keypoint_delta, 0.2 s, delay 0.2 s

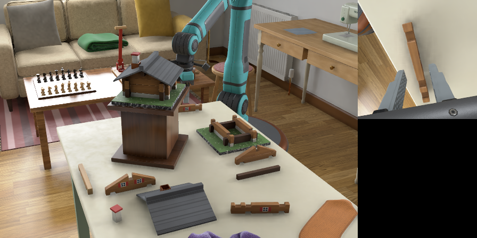R 25 653 1603, 0 100 0, 22 0 -98, 36. Base. Camera 713, 0 42 91, 100 0 0

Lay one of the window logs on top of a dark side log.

R494537498
